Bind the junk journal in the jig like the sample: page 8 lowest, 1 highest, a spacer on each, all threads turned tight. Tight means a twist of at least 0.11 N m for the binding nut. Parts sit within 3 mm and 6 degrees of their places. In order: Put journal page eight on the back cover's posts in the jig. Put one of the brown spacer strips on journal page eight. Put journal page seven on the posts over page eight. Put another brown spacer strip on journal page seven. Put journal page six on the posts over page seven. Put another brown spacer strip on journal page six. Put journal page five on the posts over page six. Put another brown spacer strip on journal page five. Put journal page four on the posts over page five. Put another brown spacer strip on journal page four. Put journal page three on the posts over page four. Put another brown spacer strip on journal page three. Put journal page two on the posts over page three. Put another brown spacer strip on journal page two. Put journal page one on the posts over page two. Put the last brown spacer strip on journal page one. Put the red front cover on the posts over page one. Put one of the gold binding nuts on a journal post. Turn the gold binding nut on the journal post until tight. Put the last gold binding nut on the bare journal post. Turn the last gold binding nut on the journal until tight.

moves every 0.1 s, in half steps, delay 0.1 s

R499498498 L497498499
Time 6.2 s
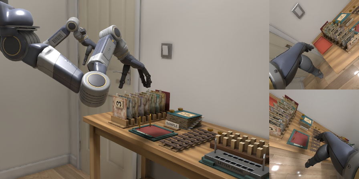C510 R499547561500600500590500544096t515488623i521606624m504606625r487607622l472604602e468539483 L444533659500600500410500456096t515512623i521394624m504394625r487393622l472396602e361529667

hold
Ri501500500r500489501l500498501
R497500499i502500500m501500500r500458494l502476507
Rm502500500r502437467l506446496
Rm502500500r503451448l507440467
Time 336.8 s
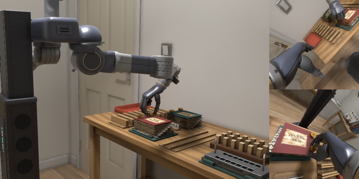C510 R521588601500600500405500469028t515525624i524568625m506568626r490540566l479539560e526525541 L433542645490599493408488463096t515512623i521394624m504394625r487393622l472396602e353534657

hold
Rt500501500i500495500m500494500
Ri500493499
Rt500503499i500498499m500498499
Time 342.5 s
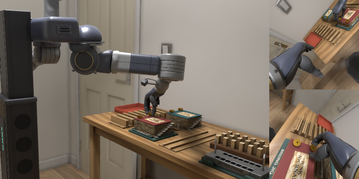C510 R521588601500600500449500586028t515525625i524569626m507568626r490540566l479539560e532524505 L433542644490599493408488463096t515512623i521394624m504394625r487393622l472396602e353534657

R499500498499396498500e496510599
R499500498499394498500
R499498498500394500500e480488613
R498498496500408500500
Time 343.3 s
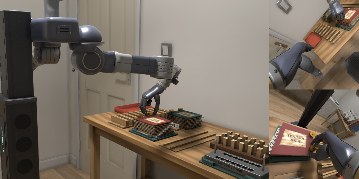C510 R521588601499600500404499471028t515525625i524569626m507568626r490540566l479539560e527526541 L433542645490599493408488463096t515512623i521394624m504394625r487393622l472396602e353534657

hold
Rt500503500i500497500m500497500
Rt500506500i500493500m500494500
Rt500506500m500494500
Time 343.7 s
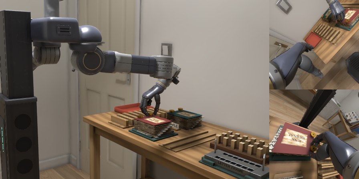C510 R521588601500600500405500469027t515526625i524568626m507567626r490540566l479539560e526525541 L433542645490599493408488463096t515512623i521394624m504394625r487393622l472396602e353534657

Rt500506499i500493499m500499499
Ri500497498m500497498
Rt501510497i499495498m499494497r500500498l500500498
Rt501512496i499494498m499492497r500500497l501500497
R499498498500514500500t501510497i499495499m500493498
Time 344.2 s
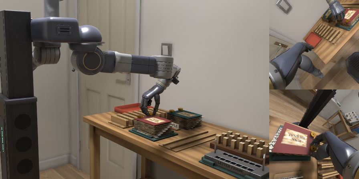C510 R521588601500600500405500469019t515530625i524563625m506565625r490540565l479539559e526525541 L433542645490599493408488463096t515512623i521394624m504394625r487393622l472396602e353534657

R499498498500534500500i499494499r500500497l501500497e511500474
R498500496502564499500m500494498r500500497
R498500496502594499500t501511497r500500497l500500498e525508400
R501500497502610499500r500500497l500500498
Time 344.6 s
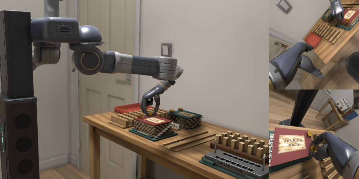C510 R521588601501600500400501505019t515530624i524563626m506564625r491540561l479539555e529526534 L433542645490599493408488463096t515512623i521394624m504394625r487393622l472396602e353534657

R501500497500614500500t501512497i498494498l500500498e512500389
R501498497501610502500t501513496i498493497m500493497r500501497l500501498
R501498497502602499500t501514496e499474416
R499498498502588499500r499501498l500501499e499448446
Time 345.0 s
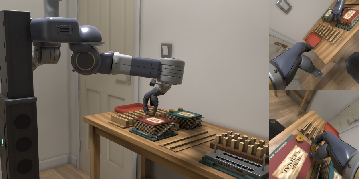C510 R521588601500600499437500578018t515530624i524563625m506564625r491541558l479540553e532526510 L433542645490599493408488463096t515512623i521394624m504394625r487393622l472396602e353534657

R497498499503568501500t502514496r499501499l500501499e499432477
R499498498502554499500
R499498498500550500500
R500498500500550500500r500502499l500501499
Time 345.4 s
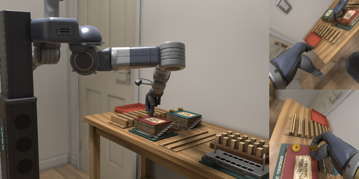C510 R521588601501600500483500598018t515530624i524563625m506564625r490541557l478541552e532512502 L433542645490599493408488463096t515512623i521394624m504394625r487393622l472396602e353534657

R499498498500548500500
R499498498500546500500e495468524
R497500499501544502500e506522498
R499498498501546502500
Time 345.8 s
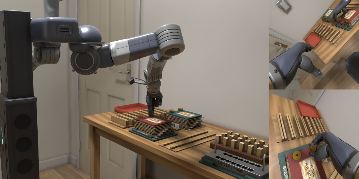C510 R521588601501600499518500598018t515530624i524563625m506564625r490543556l478542551e530499508 L433542645490599493408488463096t515512623i521394624m504394625r487393622l472396602e353534657

R499498498500546500500
R499498498500556500500
R499498498500578500500
R499498498500596500500e504538572
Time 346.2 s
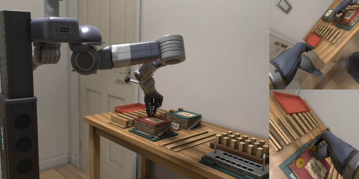C510 R521588601500600500555501583018t515530624i524563625m506564625r490543556l478542551e532507508 L433542645490599493408488463096t515512623i521394624m504394625r487393622l472396602e353534657

R499498498502606499500
R499498498500606500500e487536603
R499498498500590500500
R499498498499564498500e485518563
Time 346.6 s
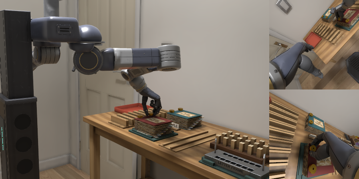C510 R521588601500600501598500521019t515530624i524563625m506564625r490543556l478542551e531515526 L433542645490599493408488463096t515512623i521394624m504394625r487393622l472396602e353534657

R498498496497534499500
hold
hold
hold
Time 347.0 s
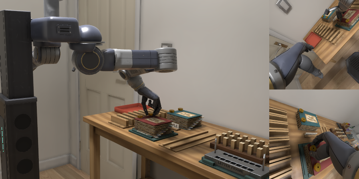C510 R521588601500600500600500499019t515530624i524563625m506564625r490543556l478542551e529518535 L433542645490599493408488463096t515512623i521394624m504394625r487393622l472396602e353534657

hold
R499498498500498500500t501506498i499496499m500497499
R501498497503494501500t500499500i500501500m500501500
R498498496503486501500t500498500i500502500m500502500
R498498496500474500500t500498500i500503500m500503500
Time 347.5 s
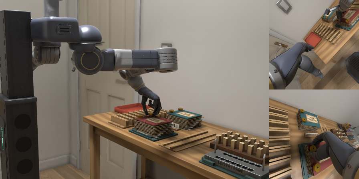C510 R521588601500600500600500505022t515528624i524565625m506566625r490543556l478542551e530518533 L433542645490599493408488463096t515512623i521394624m504394625r487393622l472396602e353534657

R499498498500452500500t500498500i500503500e508482462
R501498497500430500500t500498500
R501498497500412500500m500501500r500499502l500499501e511470417
R500498496500402500500t500499500
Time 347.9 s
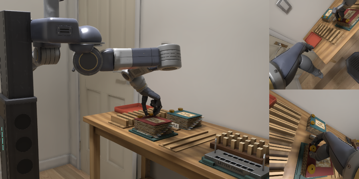C510 R521588601500600500590500544026t515526624i524568625m506568625r490543556l478542551e532515525 L433542645491599492408488463096t515512623i521394624m504394625r487393622l472396602e353534657

R498500496500404500500l500499501e501470415
R498500496501412502500r500497504l501499505e494462444
R499498498503424501500r500498506l501499504e490446472
R500498500503440501500
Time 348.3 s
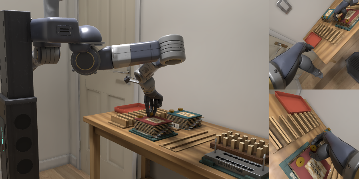C510 R521588601500600499534501594027t515526624i524568625m506568625r490540561l478540555e531504507 L433542645490599493408488463096t515512623i521394624m504394625r487393622l472396602e353534657

R500498500501452502500r500501503l501499503
R502498499502456499500r500500502
R502498499502454499500r500500502l500499502e507548475
R499498498500448500500r500500502l500500502
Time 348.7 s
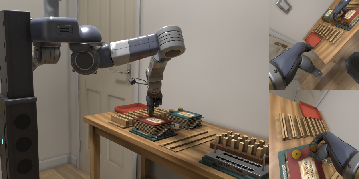C510 R521588601500600500499500600027t515526624i524568625m506568625r490540565l479539558e531504505 L433542645490599493408488463096t515512623i521394624m504394625r487393622l472396602e353534657

R498500496500444500500
R498500496500442500500
R497498499500434500500
R497498499500416500500e502554547
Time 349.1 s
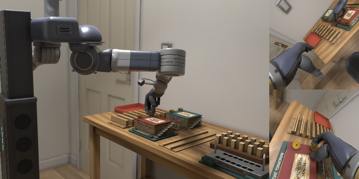C510 R521588601500600500456500590027t515526624i524568625m506568625r490540566l479539560e532521503 L433542645490599493408488463096t515512623i521394624m504394625r487393622l472396602e353534657

R499500498502404499500
R500500500502398499500e499520590
R499500498499394498500
R497498499499394498500e485492613
